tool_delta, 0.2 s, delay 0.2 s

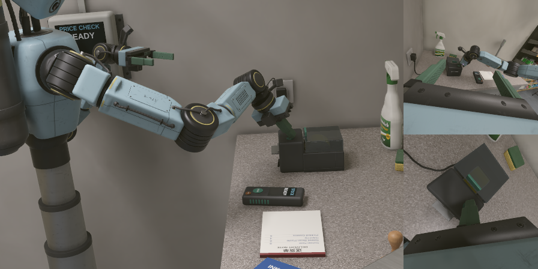R 207 629 1661, 55 82 13, 73 -40 -56, 0. L -169 401 1814, 88 7 -47, -46 -10 -88, 110. Camera 747, -3 34 94, 100 10 0

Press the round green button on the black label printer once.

R495495512501499500500 L500498501500500500500
